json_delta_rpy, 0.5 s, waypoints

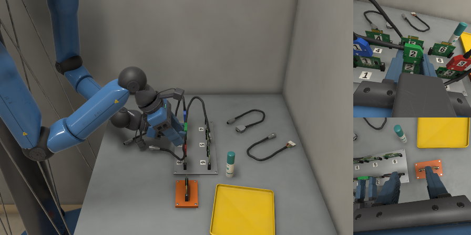R 495 -49 210, 49 16 -86, 22 -97 -5, 50. L 466 144 73, 94 19 -27, 19 -98 -1, 35. Base. Camera 687 -875 873, -19 79 -58, 98 21 -2

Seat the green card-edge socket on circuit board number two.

{"right": {"position": {"x": 2.1, "y": -0.3, "z": -1.0}, "rotation": {"roll": 0.0, "pitch": 0.1, "yaw": 0.0}}, "left": {"position": {"x": -0.2, "y": 0.1, "z": -11.5}, "rotation": {"roll": -0.3, "pitch": 2.0, "yaw": 0.3}, "grip": 0.00}, "base": {"forward": 0.2, "left": -0.1, "turn_left": 0.0}}
